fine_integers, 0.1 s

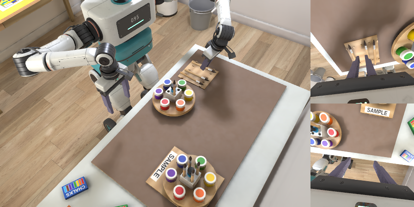R 390 -320 961, 0 0 -100, 14 -99 0, 90. L 445 178 846, -32 -1 -95, 3 -100 0, 21. Base. Camera 1003 -636 1790, -47 39 -79, 70 72 -6
38979,-32040,96104,31330,2273,-36,9023,44481,17842,84554,30952,525,-5047,2142,0,0,0

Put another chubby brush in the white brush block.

38983,-32021,96135,31328,2276,-38,9023,44555,20204,83582,30345,1322,-7390,2142,-2,-4,-1
